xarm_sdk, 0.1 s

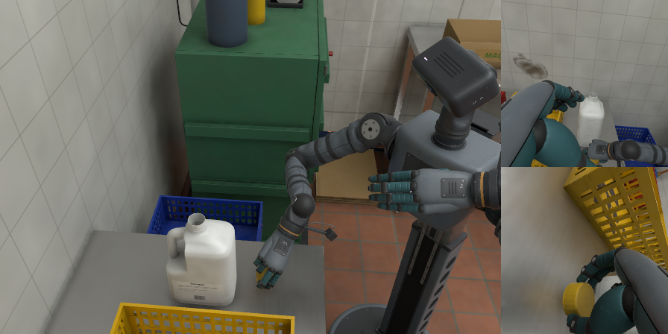R 462 -181 39, 22 -34 -91, 84 55 0, 40, tips 15 20 124, 24 74 125, 6 75 125, -10 40 60, -21 39 55. L 343 60 472, -15 -73 -66, -87 41 -26, 96, tips 15 12 123, 21 -106 124, 4 -106 125, -13 -107 122, -28 -104 102. Camera 976 388 1073, -48 -59 -65, -77 64 -1
right.set_servo_cartesian([462.4, -180.6, 38.8, 179.9, 23.9, 123.0])
right.set_gripper_position(351)
right.move_thumb(15.2, 19.9, 124.2)
right.move_index(24.0, 74.1, 125.1)
right.move_middle(6.3, 75.1, 125.4)
right.move_ring(-9.6, 39.9, 60.4)
right.move_little(-20.9, 39.4, 54.7)
left.set_servo_cartesian([343.2, 60.1, 471.6, -158.6, -44.6, -130.7])
left.set_gripper_position(850)
left.move_thumb(15.0, 12.0, 123.1)
left.move_index(21.1, -105.6, 124.2)
left.move_middle(4.0, -106.2, 125.3)
left.move_ring(-12.6, -106.9, 121.5)
left.move_little(-28.2, -104.3, 102.2)

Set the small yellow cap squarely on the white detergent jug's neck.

right.set_servo_cartesian([463.1, -181.6, 87.8, 180.0, 23.9, 126.2])
right.set_gripper_position(223)
right.move_thumb(17.2, 40.9, 119.2)
right.move_index(22.8, 64.2, 123.1)
right.move_middle(6.3, 62.6, 122.0)
right.move_ring(-9.7, 40.5, 57.7)
right.move_little(-20.8, 39.7, 53.2)
left.set_servo_cartesian([343.0, 60.3, 471.6, -158.5, -44.5, -130.7])
